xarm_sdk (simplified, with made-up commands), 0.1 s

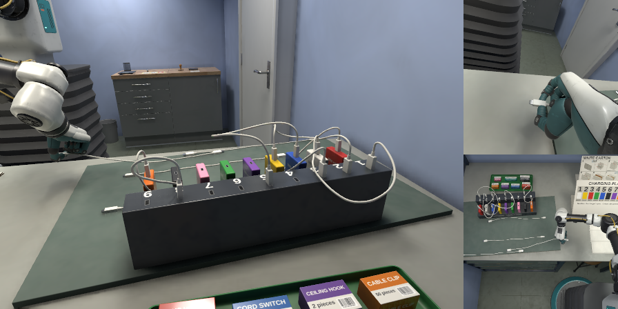R 238 -463 64, -36 15 -92, 31 95 3, 0, tips 15 37 104, 19 56 108, 7 45 63, -11 43 56, -22 42 51. Base. Camera 626 -1177 347, 9 92 -39, 99 -10 -2
arm.set_servo_cartesian([237.6, -462.9, 63.8, 178.0, -22.8, 162.4])
arm.set_gripper_position(0)
arm.move_thumb(15.4, 36.6, 104.3)
arm.move_index(18.8, 55.9, 107.9)
arm.move_middle(6.5, 45.4, 62.9)
arm.move_ring(-10.6, 42.7, 55.9)
arm.move_little(-22.0, 42.2, 50.8)
base.move(0.0, 0.0, 0.0)

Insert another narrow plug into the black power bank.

arm.set_servo_cartesian([241.4, -478.3, 80.6, 178.1, -25.9, 153.4])
arm.move_thumb(20.1, 57.2, 92.2)
arm.move_index(23.6, 34.5, 91.6)
arm.move_middle(6.5, 45.4, 63.2)
arm.move_ring(-10.8, 42.8, 55.7)
arm.move_little(-21.5, 42.2, 50.7)
base.move(0.2, 0.1, 0.0)
